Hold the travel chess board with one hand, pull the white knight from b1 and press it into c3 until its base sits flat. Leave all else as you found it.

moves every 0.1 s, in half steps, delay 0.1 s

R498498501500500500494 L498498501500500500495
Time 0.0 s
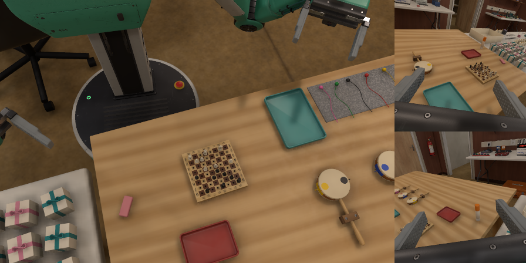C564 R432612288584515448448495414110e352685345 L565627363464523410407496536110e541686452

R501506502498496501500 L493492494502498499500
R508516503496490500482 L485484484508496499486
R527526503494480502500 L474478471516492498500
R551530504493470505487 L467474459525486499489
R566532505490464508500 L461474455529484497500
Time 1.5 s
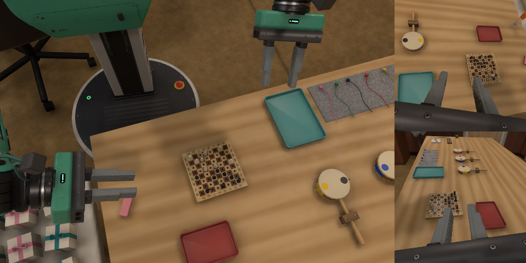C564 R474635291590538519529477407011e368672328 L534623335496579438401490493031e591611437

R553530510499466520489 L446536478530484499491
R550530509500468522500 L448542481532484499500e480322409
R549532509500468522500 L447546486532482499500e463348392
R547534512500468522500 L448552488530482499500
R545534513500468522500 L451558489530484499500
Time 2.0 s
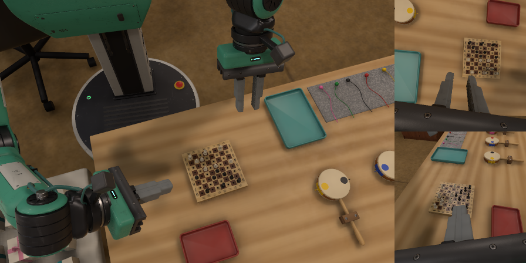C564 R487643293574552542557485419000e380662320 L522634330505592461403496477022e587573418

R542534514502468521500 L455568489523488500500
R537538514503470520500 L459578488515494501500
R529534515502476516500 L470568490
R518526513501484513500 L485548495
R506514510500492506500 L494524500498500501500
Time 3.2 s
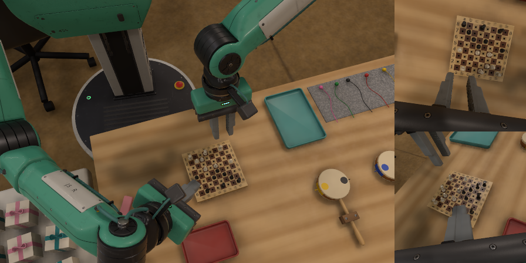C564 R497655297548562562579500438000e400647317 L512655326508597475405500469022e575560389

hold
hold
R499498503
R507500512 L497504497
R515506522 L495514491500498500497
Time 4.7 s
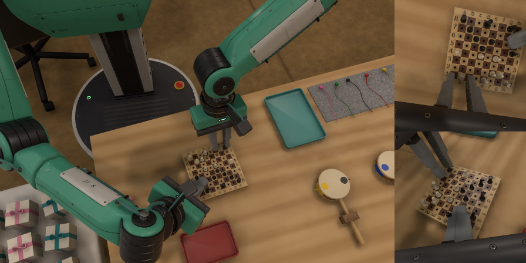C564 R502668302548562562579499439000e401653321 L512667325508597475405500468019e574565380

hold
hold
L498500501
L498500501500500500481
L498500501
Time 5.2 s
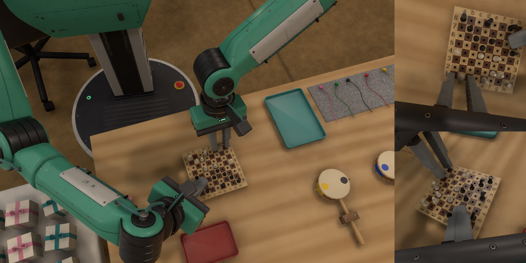C564 R502668302548562562579499439000e401654321 L511668325508597475405500468018e574565380

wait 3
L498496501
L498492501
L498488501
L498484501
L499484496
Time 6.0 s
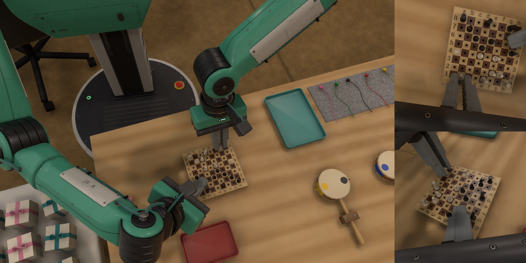C564 R502668302549561562579499439000e401654321 L511667325508597476405500468010e574564380

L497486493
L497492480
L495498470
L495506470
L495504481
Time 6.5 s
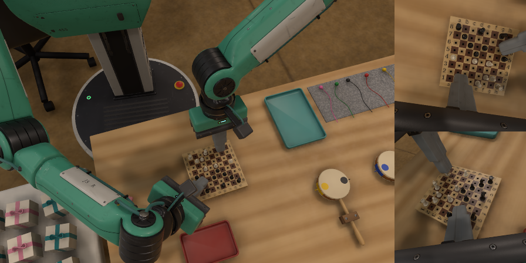C564 R502668302548562562579499439000e401654321 L511665320508597476405500468000e571563377

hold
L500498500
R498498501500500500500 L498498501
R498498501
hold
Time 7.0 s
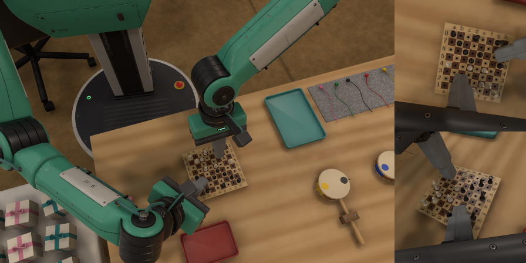C564 R502668302549561562579500439000e401654321 L510665318508597476405500468000e571563377

hold
hold
L500482511500500500510
L499466520500500500518
L499456537
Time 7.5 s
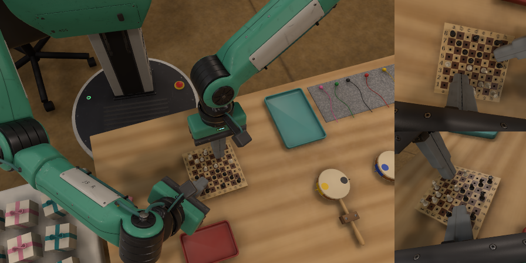C564 R502668302549561562579499439000e401654321 L510664318508597476405500468010e571562378

L501458547
L501474536
hold
hold
hold
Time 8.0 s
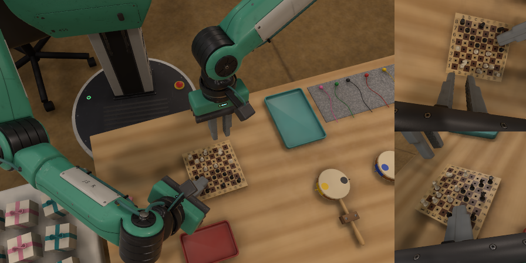C564 R502668302548562562579500439000e401654321 L511656326508597475405499468018e574560387

R499500503 L496500491507506497500
R499502503 L497504482518512495500
R498504501 L497510475524516495500
R496506500 L500516477524518495500
R498508501 L499522481524518495500
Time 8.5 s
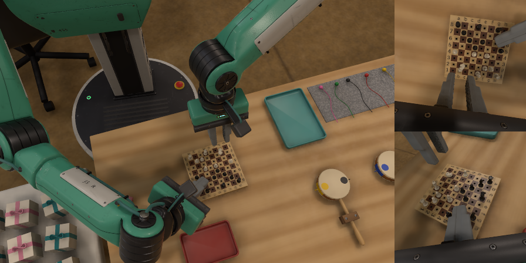C564 R502668302549561562579499439000e401653321 L511658323509599485403505475018e570558380

R499510503 L501526487523516493500
L502526493519514495500
L502522499516512496500
L503520501
L503518501504502499500
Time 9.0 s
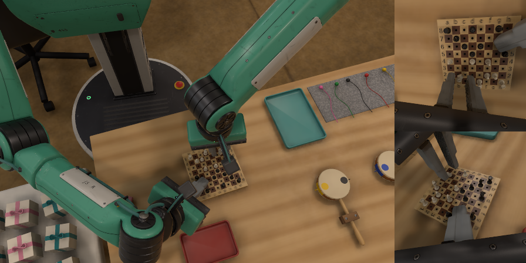C564 R502668302549561562579499439000e401654321 L511664320513599503401513491018e564560369

L501510502e504514494
Le506510498
hold
hold
R496512501 L498504501
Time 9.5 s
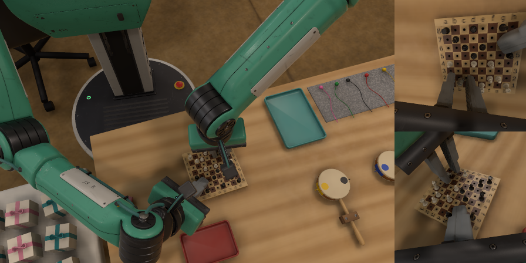C564 R502668302549561563579499439000e401653321 L512667320513599505401513492018e564562367

L498508501500500500496
hold
L500500500498500501496
hold
L498498501500500500497
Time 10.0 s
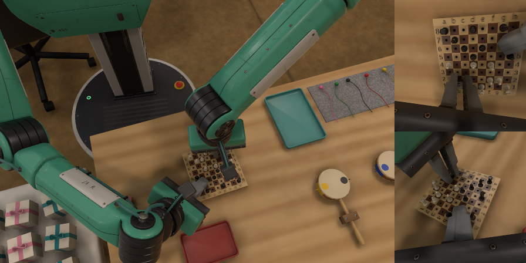C564 R502668302549561563579499439000e401654321 L512668320513599504401513492010e564562367

hold
hold
hold
L498494501
L501488504
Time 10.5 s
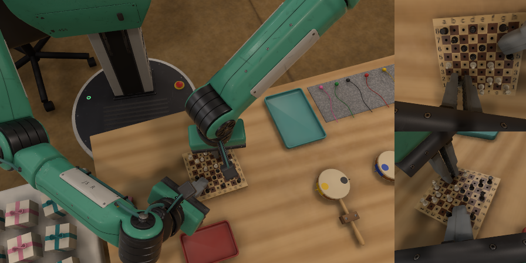C564 R502668302549561563579499439000e401654321 L512668320513599504401513492009e564562367

L512484515494502500500
L527482526487506501500
L538480539480512503500
L545478545474518506500
L545478545471522507500
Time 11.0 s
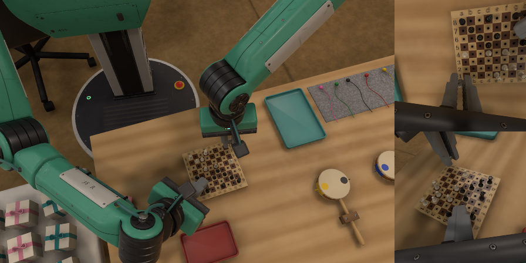C564 R502668302549561563579499439000e401654321 L520663327510599489401510498009e575563386

L543480539470524505500
L537482535470524505500
L532484528472524506500e554618646
L526488522475522507500e535634632
L521490516479520506500
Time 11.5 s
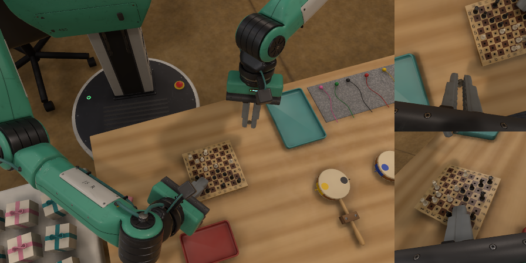C564 R502668302549561563579499439000e401654321 L529659335500594465401506516009e589581417

L514490510479518506500
L510492505479518508500e480692583
L508494503478520509500e463676572
L503494497474518510500
L498496490470516511500
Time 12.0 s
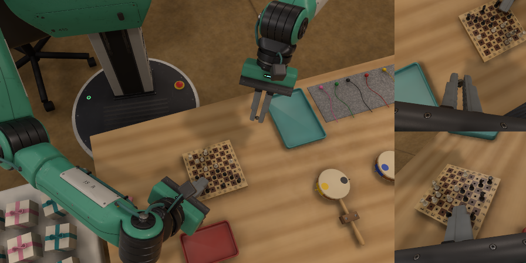C564 R502668302549561563579499439000e401654321 L533657337485584448406504533009e588626442

L486496475469512514500
L473498463468506517500
L461502453465498515500
L448508449467490515500
L441510447473484513500e465582464
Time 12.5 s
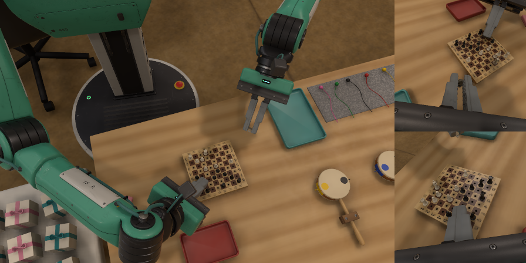C564 R502668302549561563579499439000e401654321 L527657328472563427407502537009e578647450

L438512449480480510500e451600446
L440514454489478504500
L445516463498478501500
L460516474503484501500
L475514486503490501500
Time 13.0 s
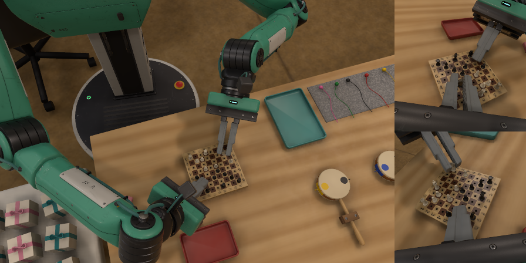C564 R502668302549561563579499439000e401654321 L512662316484553417402500519009e563674433

L488508496
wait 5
L500500500
hold
L500500500
hold
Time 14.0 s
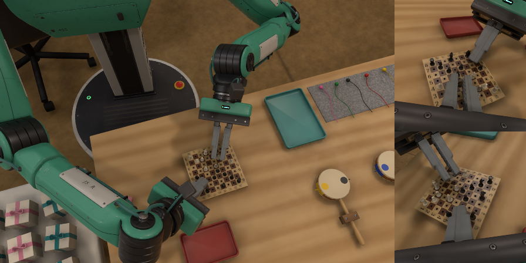C564 R502668302549561563579499439000e401654321 L511664315486553417401500517009e561676431

hold
L501502504
L504506505
L503508503
L500506500
L500502500
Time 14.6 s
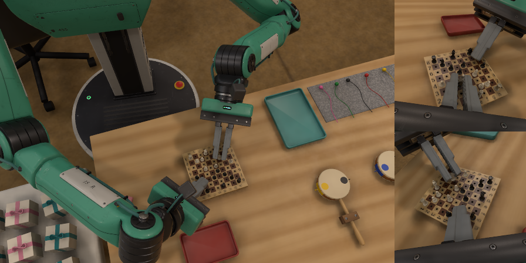C564 R502668302549561563579499439000e401654321 L511665315486553417401500517009e561676434

hold
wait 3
L497500499
L497502499
L497504499
L497506499
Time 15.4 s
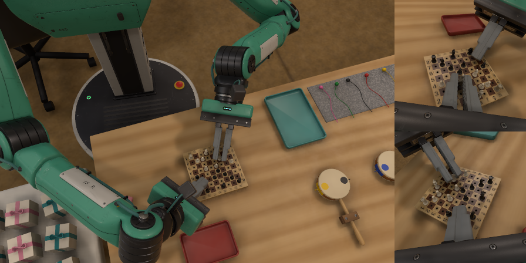C564 R502668302549561563579499439000e401654321 L511666315486553417401500517009e561676434

L498506501
L497508499
L497510499
L497514499
hold
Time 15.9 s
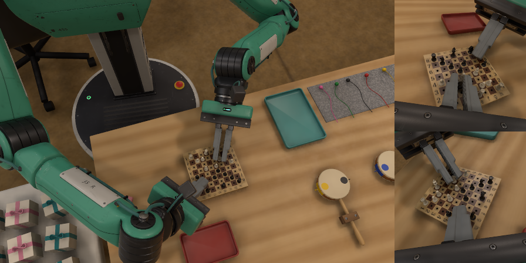C564 R502668302549561563579499439000e401653321 L511667315486553416401500517009e560676435

L497512499
hold
hold
L497506499
L497502499504500499506
hold
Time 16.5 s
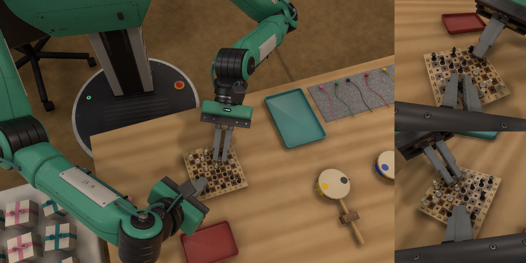C564 R502668302549561563579499439000e401653321 L511667315486553416401500517011e560677435

L497498499
L498494501
R497510503 L497484497
R497502503 L496470491
R496488501 L499460487500502500533
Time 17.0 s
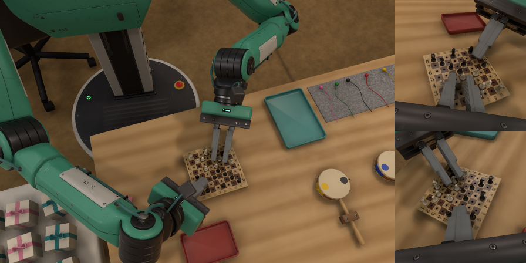C564 R502668302549561563579499439000e401654321 L511665314486554417401501516015e560677431

R497466499 L520450484500508500500e541462472
R494442496498500501540 L544442487500512500540e560436490
R486426486498500501540 L563446497500514500536
R475420473500500500540 L571456507500516500500
R469426463500500500540 L567464513498514501500
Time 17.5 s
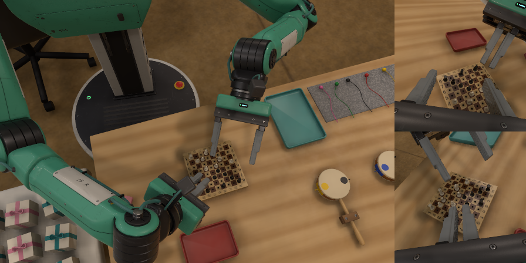C564 R501658301548562562579499439019e401649318 L519654311480554418403500524081e571665429

R469442463500500500540 L560472516498512501500
R475460473e488464481 L541482512500508500500
R483476483e487470483 L524488508500506500500
R490488491 L510494505
hold
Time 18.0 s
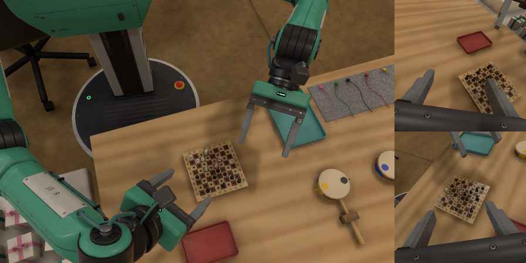C564 R494644292548562562579500439080e397639312 L533647314472553420406500533081e578653439

hold
hold
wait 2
R497500503
hold
hold
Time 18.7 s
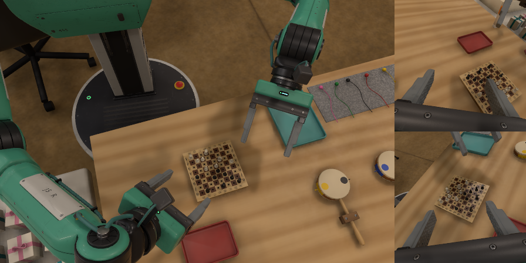C564 R494644292548562562579500439080e397639312 L534647314471553420406500534081e578653439

hold
hold
hold
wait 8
L497498503
hold
